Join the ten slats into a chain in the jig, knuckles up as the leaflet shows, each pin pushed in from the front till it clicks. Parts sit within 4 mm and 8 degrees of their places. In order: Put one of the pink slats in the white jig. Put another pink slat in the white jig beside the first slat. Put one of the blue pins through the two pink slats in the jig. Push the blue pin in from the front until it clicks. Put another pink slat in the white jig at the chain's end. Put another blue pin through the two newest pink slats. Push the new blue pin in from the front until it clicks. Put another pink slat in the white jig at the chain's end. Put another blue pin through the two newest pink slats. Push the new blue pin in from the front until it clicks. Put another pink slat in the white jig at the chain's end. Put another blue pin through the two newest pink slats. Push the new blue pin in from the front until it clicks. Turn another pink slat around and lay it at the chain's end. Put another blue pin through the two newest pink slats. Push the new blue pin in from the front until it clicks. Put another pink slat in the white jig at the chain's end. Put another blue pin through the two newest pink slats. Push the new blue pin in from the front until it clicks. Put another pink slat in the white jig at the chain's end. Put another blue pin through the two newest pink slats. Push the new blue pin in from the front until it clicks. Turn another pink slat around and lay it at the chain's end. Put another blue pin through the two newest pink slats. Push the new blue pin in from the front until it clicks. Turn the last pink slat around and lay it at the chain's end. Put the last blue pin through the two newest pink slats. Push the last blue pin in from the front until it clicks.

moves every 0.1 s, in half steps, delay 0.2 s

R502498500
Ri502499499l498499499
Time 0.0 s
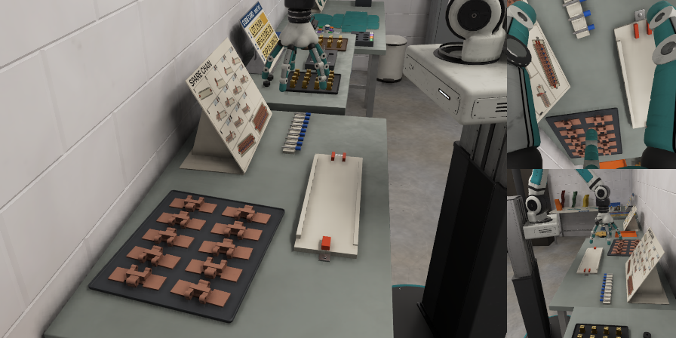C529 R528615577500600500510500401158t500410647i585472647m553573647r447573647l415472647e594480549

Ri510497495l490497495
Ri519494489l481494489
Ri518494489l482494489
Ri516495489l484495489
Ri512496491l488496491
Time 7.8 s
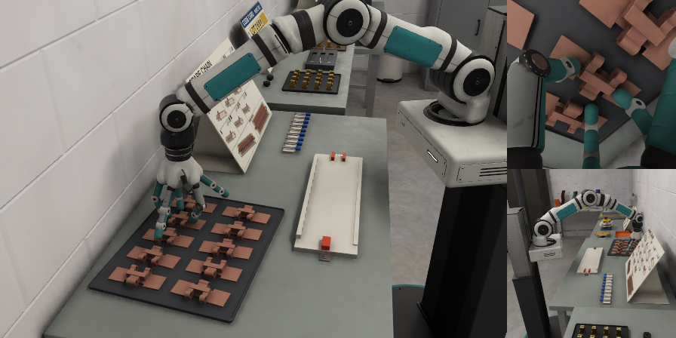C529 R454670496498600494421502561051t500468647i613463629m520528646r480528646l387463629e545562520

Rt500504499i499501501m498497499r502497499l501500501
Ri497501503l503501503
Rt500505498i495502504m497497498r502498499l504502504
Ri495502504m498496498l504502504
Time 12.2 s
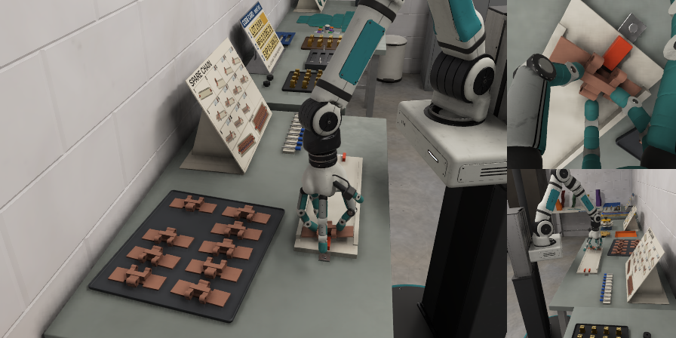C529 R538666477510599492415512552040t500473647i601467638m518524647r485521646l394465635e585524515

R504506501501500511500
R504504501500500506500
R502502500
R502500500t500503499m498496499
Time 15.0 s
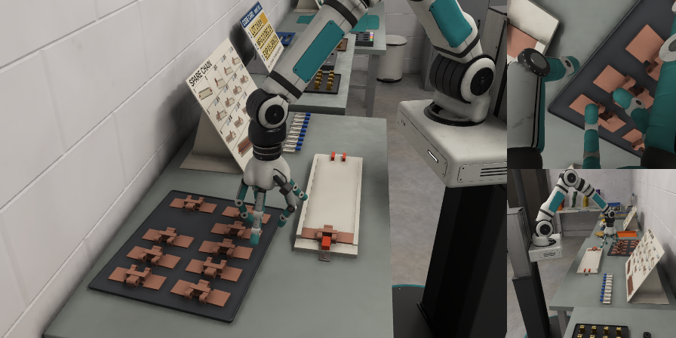C529 R500660478500600494417503555053t500466647i609464633m521528647r480528647l393465635e574531514

R379498504501504502500
R379498504500504502500i504499496
R381498507500504502500
R393498506500504502500
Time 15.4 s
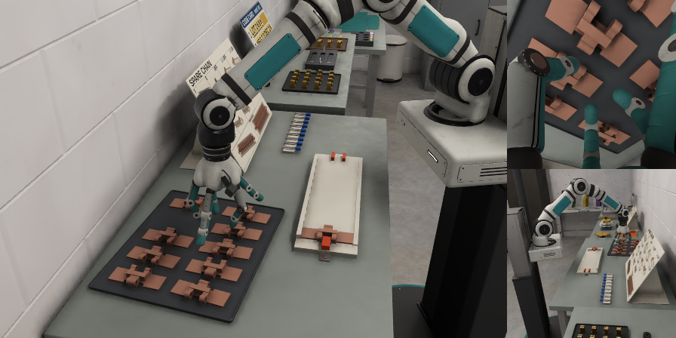C529 R471661479500600494418503558053t500466647i608464633m521528647r480528647l393465635e555549513

R410498504
R435498502
R460498502499502504500
R481496503
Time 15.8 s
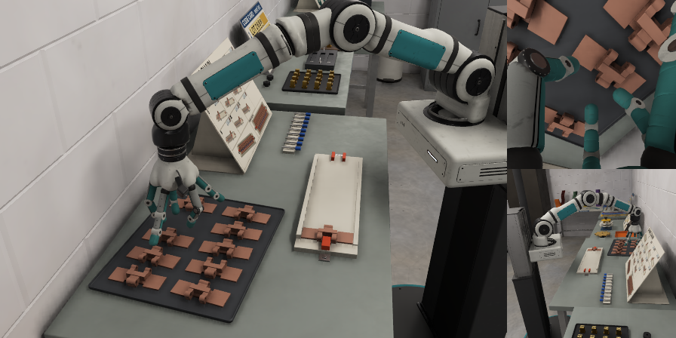C529 R452661479500600495420503559053t500466647i608465633m521528647r480528647l394465635e546564513

R495496503
hold
hold
R502506500
R502518500
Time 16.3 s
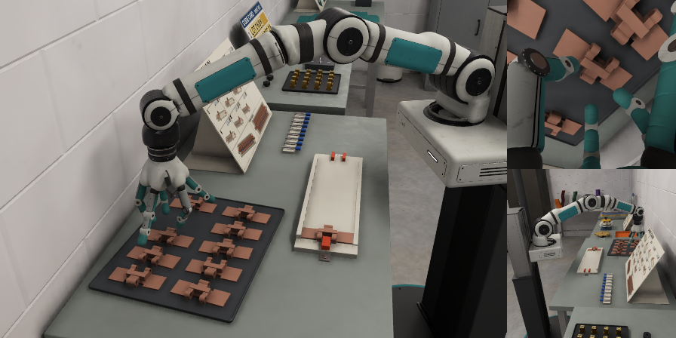C529 R448661479498600494420502560053t500466647i608465633m521528647r480528647l394465635e543570513

R500528500
R500532502
R501530502
R503522503
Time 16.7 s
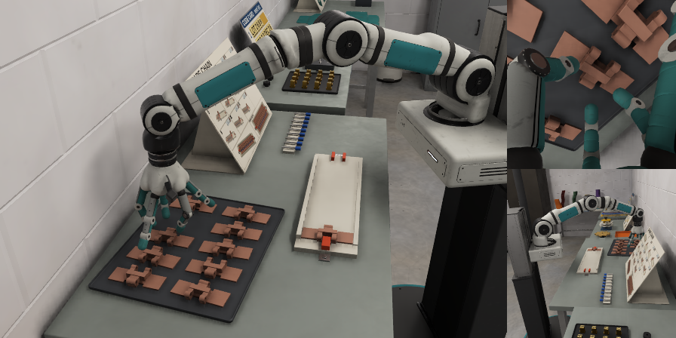C529 R448665479498600494420502560053t500466647i608465633m521528647r480528647l394465635e543572512

R503512503
hold
hold
Rt500503500m498498500r501498500l494498494
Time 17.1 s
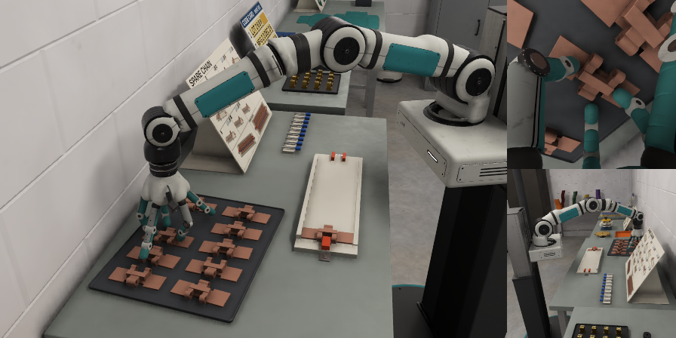C529 R448670479498600494420502560053t500466647i608465633m521528647r480528647l394465635e542574512

Rt500506500m496496500r503496500
Rt500506500m496495500r503496500
Rt500505500m497496500r503496500
Rt500503499m499498499r501499499
Rt500504498i502500498m499498498r501499499l498499498
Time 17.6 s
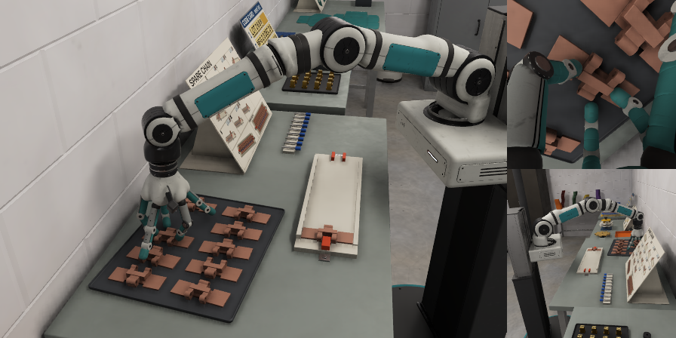C529 R448670479498600494420502560045t500470647i608465633m518525647r482525647l392465634e542574512

Rt500505498i501500500m497496498r502497499l499500499
Ri499500500l501500500
hold
Ri497501502l499500499
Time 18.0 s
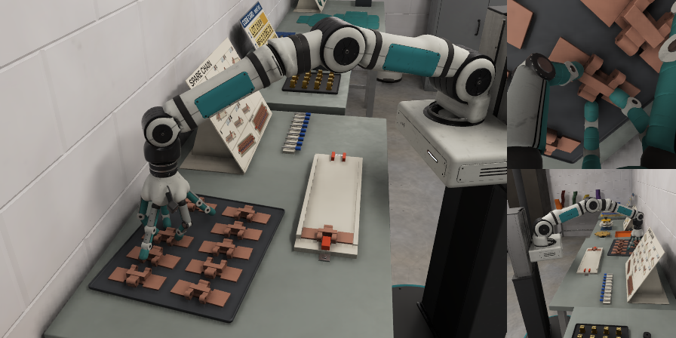C529 R448670479498600494420502560041t500473647i608465634m517525647r484522646l393465635e542575512

Ri495502504m498496499
R502494500
R502482500
R503466503m498495498
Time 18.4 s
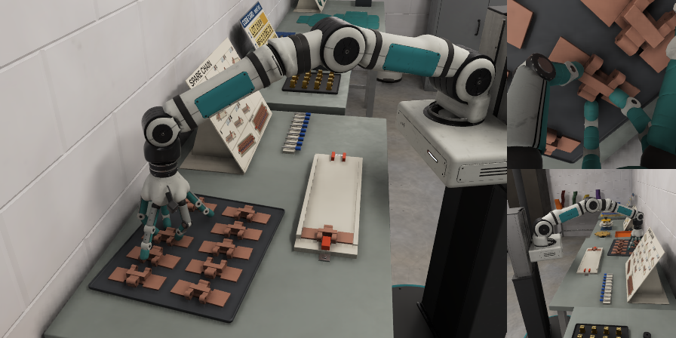C529 R448670479498600494420502560040t500473647i604466636m517524647r484522646l397467638e542575512

R507454504
R517452504499498498500
R542464505
R566480507499498496500
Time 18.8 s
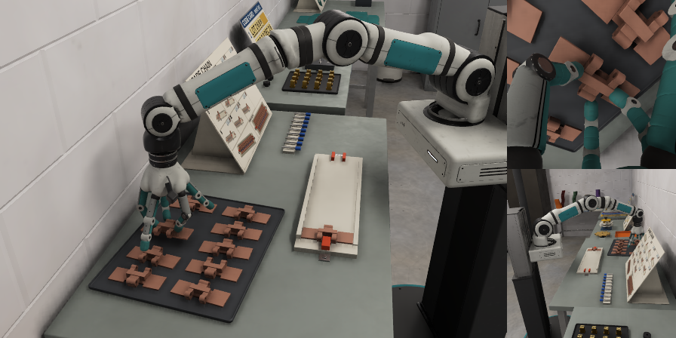C529 R449663479498600494420502560040t500473647i602467638m517524647r484522646l397467638e543571512

R593490509499498496500
R611496512499496496500
R623498513500496494500
R629498512498496491500r502500500
